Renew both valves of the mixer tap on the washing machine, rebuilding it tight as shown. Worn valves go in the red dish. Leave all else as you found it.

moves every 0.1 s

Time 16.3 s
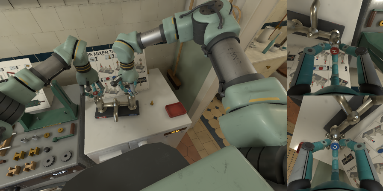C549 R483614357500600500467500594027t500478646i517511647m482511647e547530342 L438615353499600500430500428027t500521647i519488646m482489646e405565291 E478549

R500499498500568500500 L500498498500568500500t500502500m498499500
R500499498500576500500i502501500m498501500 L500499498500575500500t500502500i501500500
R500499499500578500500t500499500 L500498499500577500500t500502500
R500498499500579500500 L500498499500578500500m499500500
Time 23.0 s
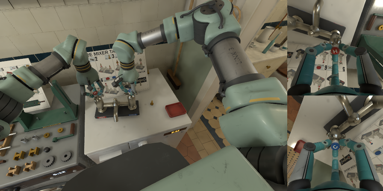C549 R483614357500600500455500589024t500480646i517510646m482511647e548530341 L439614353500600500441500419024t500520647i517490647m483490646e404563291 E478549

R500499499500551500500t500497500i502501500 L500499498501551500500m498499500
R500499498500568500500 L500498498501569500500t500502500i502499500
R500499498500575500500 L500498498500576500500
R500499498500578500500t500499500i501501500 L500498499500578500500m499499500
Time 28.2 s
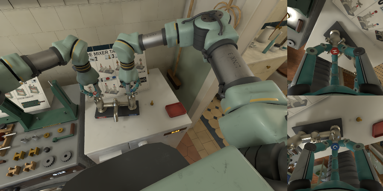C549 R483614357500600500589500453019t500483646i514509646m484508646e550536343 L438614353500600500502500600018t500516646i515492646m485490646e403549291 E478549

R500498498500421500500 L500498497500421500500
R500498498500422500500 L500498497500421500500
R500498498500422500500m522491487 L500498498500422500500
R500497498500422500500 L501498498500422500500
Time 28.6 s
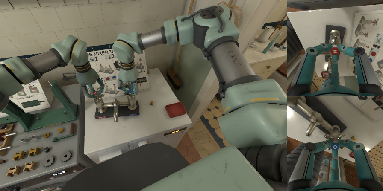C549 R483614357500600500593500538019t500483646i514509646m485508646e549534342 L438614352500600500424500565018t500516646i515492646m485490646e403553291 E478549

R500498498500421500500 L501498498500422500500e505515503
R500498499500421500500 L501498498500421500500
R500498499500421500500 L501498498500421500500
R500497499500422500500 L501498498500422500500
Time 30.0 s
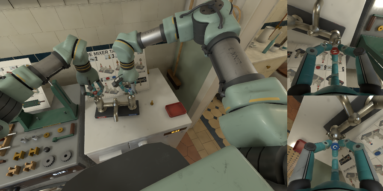C549 R483614357500600500453500588019t500482646i515509646m485508646e548530342 L438614353500600500443500418019t500517646i515492646m485490646e404562291 E478549

R500498499500502500500t500499500i501501500m499501500 L500498499500502500500t500501500i501499500m499499500
R501498498500506500500t500498500i502501500m498502500 L500498499500506500500t500502500i502499500m498499500
R501499499500526500500t500497499i503501499m498502499 L500499498500526500500t500503499i503498499m497498499
R501499498500549500500 L500499498500549500500
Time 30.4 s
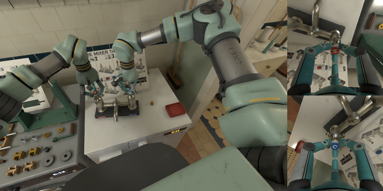C549 R483614357500600500460500592025t500479647i517510646m482510646e548530342 L438614353500600500437500422025t500520647i518490646m483489646e404562291 E478549

R500499498500567500500i501501500 L500499498500567500500t500502499m499499500
R500498498500575500500t500499500i502501500m499501500 L500499498500575500500t500502500m499500500
R500498498500578500500i502501501m499501501e498504501 L500498498500578499500i501499501m499500501
R500499498500579500500t500499501 L500498498500579499500t500502501
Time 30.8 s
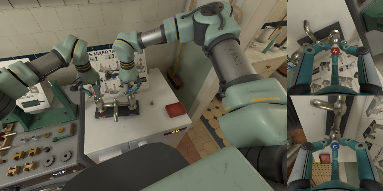C549 R483614357500600500535500594029t500478646i519511646m481511646e548532342 L438614353500600500401500489029t500522646i520489646m481488646e403557291 E478549

R500499499501579500500m499500501 L500498499500579500500m499500501
R500499498501579500500 L500499499500578500500
R501499499500579500500 L500499499500578500500e503491502
R500499498500579500500 L500498498500578500500
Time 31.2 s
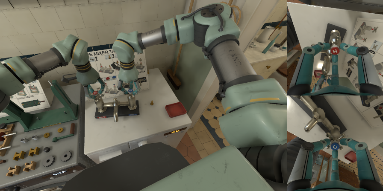C549 R483614357500600500594500533030t500477647i520512647m480511647e549533342 L438614353500600500427500569031t500523647i520488647m480488647e403552291 E478549

R500499499500579500500 L500498498500579500500
R500499498500578500500 L500498498500579500500
R500498498500578500500 L500499498500579500500
R501498498500578500500 L500499498500578499500
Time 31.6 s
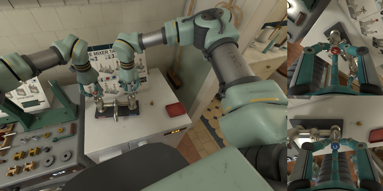C549 R483614357500600500591500459030t500477647i520512647m480511647e550535343 L438614353500600500495500600031t500523647i520488647m480488647e403548291 E478549

R500498499500579500500 L500499498500578499500
R500499499500579500500 L500498499500578500500
R500499499500579500500 L500498499500579500500
R500499498500579500500 L500498499500579500500
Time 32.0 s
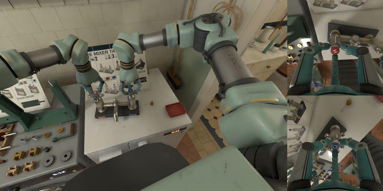C549 R483614357500600500516500401030t500477647i520512647m480511647e551538343 L438614353500600500580500560031t500523647i520488647m480488647e404545292 E478549

R500499498500579500500 L500498498500579500500
R500499498500578500500 L500499498500578500500e503498501
R500498499500578500500 L500498498500578500500
R500499499500574500500 L500499498500574500500
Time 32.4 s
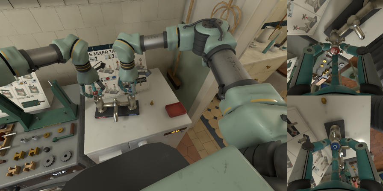C549 R483614357500600500435500424030t500477647i520512647m480511647e552542344 L438614353500600500597500477031t500523647i520488647m480488647e404543291 E478549

R500499499500555500500 L500499498500554500500
L500499498500531499500
hold
R500498498500503500500
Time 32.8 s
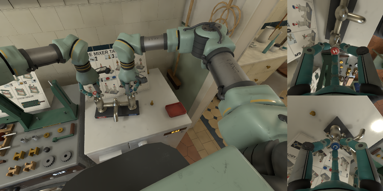C549 R483614357500600500407500462030t500477647i520512647m480511647e552544344 L438614353500600500576500435031t500523647i520488647m480488647e404542291 E478549

hold
hold
hold
R500498499500499500500t500506500i495497500m505498500 Lt500494500i496503500m504503500
L500499499500499500500
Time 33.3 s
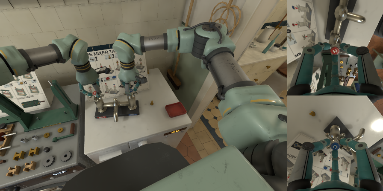C549 R483614357500600500407500463028t500478647i519511647m481511647e552544344 L438614353500600500576500435029t500522647i520489647m481489647e404542291 E478549

R500499499500498500500t500506500i495497500m505497500 L500499499500498500500t500494500i495503500m504503500
R500499498500498500500t500501500i499500500m502498500 Lt500499500i495502500m505503500
R500499498500497500500t500507497i491495496m508495496 L500499498500497500500t500498499i499500499m501500499
R500499498500494500500t500513493i483490490m516491490 L500499498500494500500t500492496i492505495m509505495
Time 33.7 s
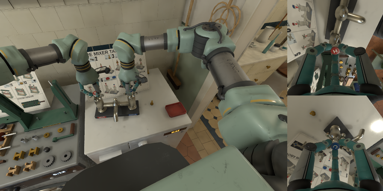C549 R483614357500600500408500461022t500482647i516510647m484509647e552544344 L438614353500600500577500436022t500519647i516491647m484491647e405542292 E478549

R500499499500474500500 L500499498500474500500t500485493i484509490m516509490
R500498499501452500500i485491492 L500498498500452500500t500481491i478512487m521513487
R499498499501433500500i486491492m515492492 L500498498500433501500t500482491
R499498498501425500500 L500498499500425501500
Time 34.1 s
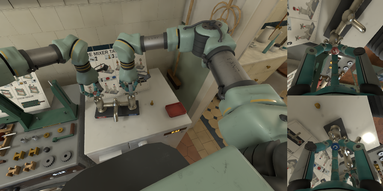C549 R483614357500600500431500427019t500483646i515509646m484509646e552542343 L438614352500600499596500472018t500516646i516492646m486491646e404543291 E478549

R499498498500422500500t500513494i484489491m517491491 L500498499500422501500
R500498498500421500500t500515493i482488489m519490489 L500497499501421500500
R500498498500421500500t500517491i480487487m521489487 L500497498501421500500e500513502
R500498498500422500500i481487487 L500498498501421500500
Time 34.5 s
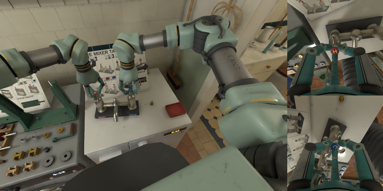C549 R483614357500600500511500401019t500483646i515509646m484508646e551539343 L439614353500600500583500555018t500516646i515491646m485491646e404545291 E478549

R500498498501422500500 L500498498500422500500
R500498498501422500500i481487488m522490488 L500498498500422500500
R500498498501421500500 L500498498500422500500
R500498498500421500500 L500498498500421500500
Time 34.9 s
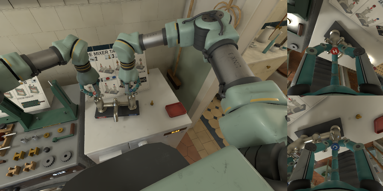C549 R483614357500600500583500444018t500483646i514509646m484508646e550536342 L439614353500600500512500599018t500516646i516491646m486491646e403549291 E478549

R500498498500421500500 L500498498500421500500
R500497498500421500500 L500498498500421500500
R500497498500421500500 L500497498500422500500
R500497498500422500500 L500497498500422500500e503517501
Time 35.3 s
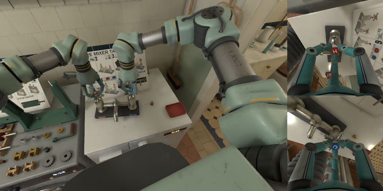C549 R483614357500600500596500528018t500483646i515509646m484508646e549533342 L439614353500600500432500573018t500516646i516491646m486491646e403552291 E478549

R500497498500422500500 L500497498500422500500
R500496499501422500500 L500496498500421500500m519514487
R500496499501421500500t500516492i482486488m522490487 L500496498500421500500
R501496499500421500500 L501496498500421500500
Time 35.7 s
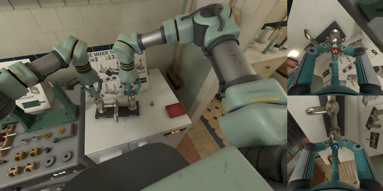C549 R483615357500600500541500591019t500483646i515509646m484509646e549532342 L438615352500600500400500495018t500516646i516491646m485491646e403558291 E478549

R501496499500421500500 L501496498500422500500
R500495499500426500500 L500495498500426500500
R500495498500446500500 L500497498500446500500
R500496499500469500500 L500498498500469500500
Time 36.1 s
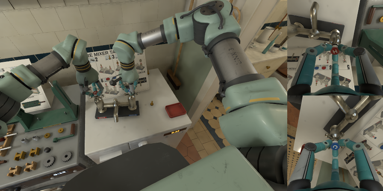C549 R483615357500600500469500595019t500483646i515508646m485509646e548530341 L439614353500600500430500429018t500516646i515491646m485492646e404562291 E478549

hold
hold
hold
R500499498i480488488m520489488
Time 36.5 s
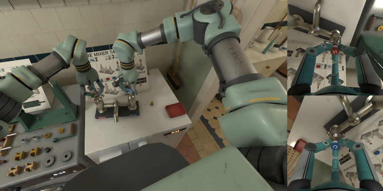C549 R483614357500600500452500588019t500483646i516507646m486509646e548530341 L438614353500600500443500418018t500516646i515491646m485492646e404562291 E478549

R500495498 L500495498
R500488498 L500488498
R503480492500503500500 L497480491500506500500
R507476480500507500500 L492475479500518500500
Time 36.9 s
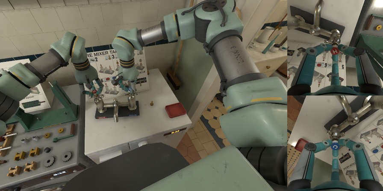C549 R483612357500600500453500588019t500483646i516508646m486509646e548529341 L438611352500600500443500418018t500516646i515491646m485492646e404560291 E478549

R513484465500511500500 L486482463500530500500
R516500454500514500500i479489488m520488488 L482497451500538500500
R518521451500516500500 L480518446500542500500
R516537454500516500500 L481535449500543500500
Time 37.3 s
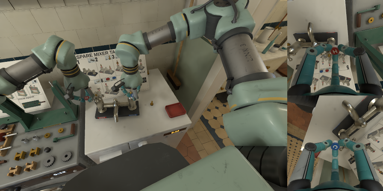C549 R488612343500600500468500595019t500483646i515509646m485509646e554526341 L432610338500600501414500449018t500516646i515491646m485492646e391558283 E478549

R515549461500517500500 L484548457499544500500
R512555468500517500500 L488555466499544500500
R510559475500517500500 L492561476499544500500
R508562481499517500500 L495564484500544500500
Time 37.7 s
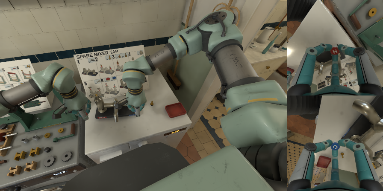C549 R492630333500600500486500599019t500483646i515509646m485508646e555537343 L429629327500600500400500496018t500516646i515491646m485492646e383567274 E478549

R506561486500516500500 L498563492500543500500
R504558491500515500500 L500560498500540500500
R503549495500511500500 L501551501500531500500i480513487m520512487
R501538497i481487487 L501540501500519500500
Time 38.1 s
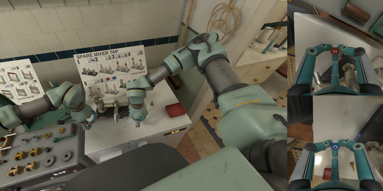C549 R493648331501600500501500600018t500483646i515509646m485508646e552552344 L428648326500600499407500537018t500516646i515491646m485491646e384576273 E478549

R501527498 L501528500
R501518498 L500518499
R501511499 L501510498
L501504499501500500500
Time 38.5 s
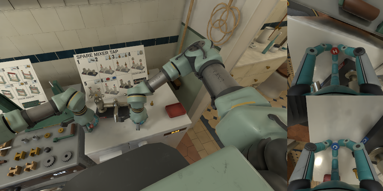C549 R494654330500600499502501600018t500483646i515508646m485508646e551558344 L428654327500600499409500541018t500516646i515492646m485491646e386580272 E478549

R500501499 L501501499
hold
R500499499501501500500
hold
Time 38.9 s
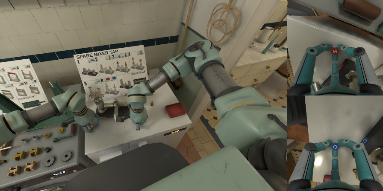C549 R493655331500600500503500600018t500483646i515508646m485508646e551558344 L428655327500600500409500541018t500516646i515492646m485491646e386580272 E478549

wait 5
L501499500
hold
hold
hold
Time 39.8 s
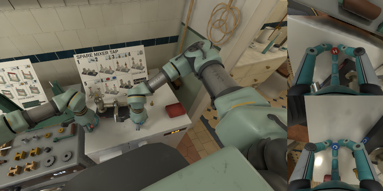C549 R493655331500600500503500600018t500483646i515508646m485508646e551558344 L428655327500600500409500541018t500516646i515492646m485491646e386580273 E478549

R500499499500499500500t500513494i485491492m516492492 Lt500487494i484509491m515510491
R500499499500498500500t500504498i495497497m506497497 L500498499500499500500t500496498i494503497m505504497
Rt500499500i501500500m499500500 L500498499500498500500t500501500i501500500m499500500
R501498499500498500500t500498500i502501500m498501500 Lt500502500i502499500m499499500
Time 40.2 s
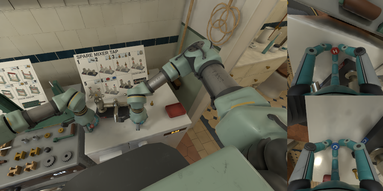C549 R493655331500600500502500600022t500482646i517509646m483509646e551558344 L428655327500600500408500540022t500518647i517491646m484491646e386580273 E478549

R501495499t500497500i502501500m498501500 L500495499t500503500i503499500m498498500
R501491498t500496500i503501500m497502500 L500491499t500504500i503498500m497498500
R500485499t500488500i510506500m490506500 L501485499t500512500i510494500m490494500
R500478498500503500500t500481500i517510500m483510500 L501479499t500519500i516490500m483490500
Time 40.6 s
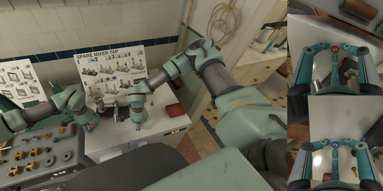C549 R493652331500600500501500600038t500473647i523513646m477513647e551556344 L428652327500600500408500540038t500527647i523487646m478487646e386579273 E478549

R501465493500520500500t500480500i517511500m483510500 L502466499500502500500t500520500i517490500m482490500
R501452486500540500500m488507500 L504453500500505500500
R497439485500558500500i506504500 L509442501500507500500
R492433487500567500500 L514437503500509500500
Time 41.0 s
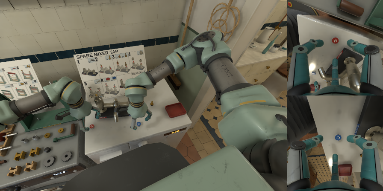C549 R493637327500600500542500591071t500456647i537522647m463521647e554550344 L430638327500600500410500544071t500544647i537479646m463478646e384572274 E478549

R485431497500571500500 L520436506500509500500
R480434508500572500500 L525437511500509500500
R477441524500572500500 L528441519500509500500
R478449538500572500500 L528447527499509500500
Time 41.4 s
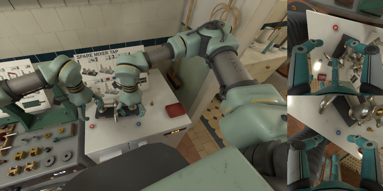C549 R487617331500600500594500533072t500456647i538522647m462522647e554543344 L437618332500600501415500553072t500544647i538478646m462478646e387559280 E478549

R485463552500573500500 L523458539499509500500
R493476560500572500500 L516470548500509500500
R502493558500565500500 L506488548500508500500
R507505549500556500500 L498502540501507500500
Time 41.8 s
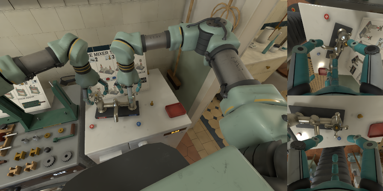C549 R484609347500600499594500465072t500456647i538522647m462522647e554541344 L442610344500600500420500560072t500544647i538478646m462478646e399550289 E478549

R507508531501537500500 L495507524
R504505515501520500500 L496505511
hold
hold
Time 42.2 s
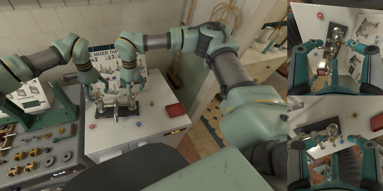C549 R486612355500600500577500436072t500456647i538522647m462522647e555544343 L441612351500600500423500563072t500544647i538478646m462478646e403550291 E478549

hold
R500499498
hold
hold
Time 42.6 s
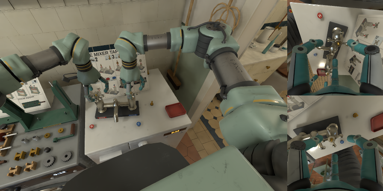C549 R486612355500600500577500436072t500456647i538522647m462522647e555544344 L441612351500600500423500563072t500544647i538478646m462478646e403551291 E478549

hold
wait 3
L499499498
hold
hold
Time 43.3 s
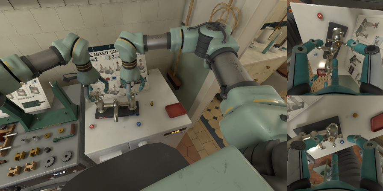C549 R486612355500600500577500436072t500456647i538522647m462522647e555544344 L441612351500600500423500563072t500544647i538478646m462478646e402551291 E478549

R500510499t500505500i496497500m504497500 L500510498t500495500i496502500m504502500
R500520499 L500520498
R500525498t500505500i496497500m504498500 L500525498t500495500i496502500m504502500
R500521498t500505500i496498500m505498500 L500521498t500494500i496502500m504502500
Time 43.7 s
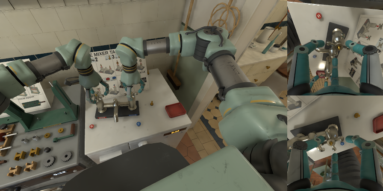C549 R486618355500600500577500436062t500461647i534519647m466519647e554547344 L441618351500600500423500563063t500539647i534480646m466480646e403554291 E478549

R500512499t500505500i496498500m505498500 L500512498t500494500i496502500m504503500
Rt500505500i496498500m504497500 Lt500494500i496502500m504503500
Rt500505500i496498500m504497500 Lt500494500i496502500m504502500
Rt500505500i496497500m500499500 Lt500494500i496503500m504502500
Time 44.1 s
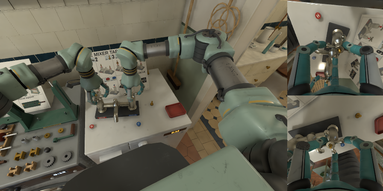C549 R486620355500600500577500436052t500467647i530517647m470517647e554549344 L441620351500600500423500563052t500531647i530482647m470482647e402556291 E478549

Rt500505500i499500500 Lt500497500i500501500m499500500
Rt500502499i497498499m504498499 Lt500495498i495503498m506503498
Rt500506498i491495497m511494497 Lt500491496i488507496m512507496
Rt500510496i485491494m517491494 Lt500488495i484509494m517510494
Rt500512496i484490494m517490494 Lm515510495
R500497498 L500497499
R499491498 L500491499
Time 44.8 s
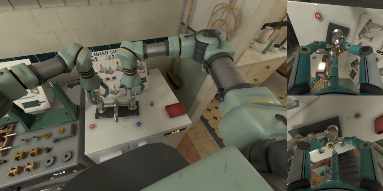C549 R486620355500600500577500436048t500469646i528517646m472517646e554549344 L441620351500600500423500563048t500530646i528483646m471483646e402556291 E478549

R499484499 L500483499t500488496
R499473499i485491495 L500473498
R501466500 L500466496500501500500
R506464508500497500500 L501465486500505500500
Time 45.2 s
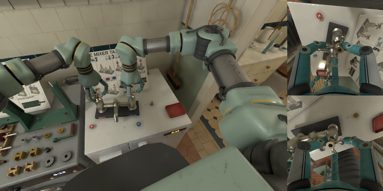C549 R486614355500600500577500436048t500469646i528516646m472516646e555545344 L441614350500600500423500563048t500530646i528483646m471483646e402552291 E478549

R513471518500494500500 L503471474500509500500
R520491530500491500500 L505491460500513500500
R524513537500490500500 L506513452499515500500e475514484
R525533538500489500500 L506533450499516500500
